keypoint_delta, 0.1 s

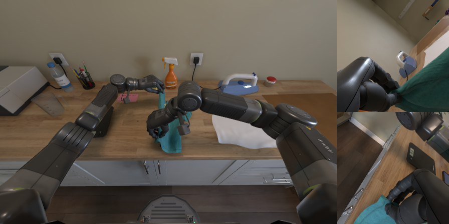R -37 441 269, 4 100 0, -100 4 3, 0, tips 17 42 123, 21 57 126, 4 57 125, -12 51 121, -28 52 109. L -39 439 548, 60 75 29, -77 64 -5, 0, tips 15 -38 126, 23 -52 126, 4 -53 127, -12 -47 121, -28 -49 110. Base. Head 0 48. Camera 1480, 0 74 67, 100 0 0

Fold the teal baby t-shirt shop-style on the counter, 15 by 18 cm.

R472519500515499500515501500t501516493i499488496m500494497r500500500l500500500 L483517500492505501493506501t503473489i496516494m501508496r500500500l500500500 B500500500 E499499
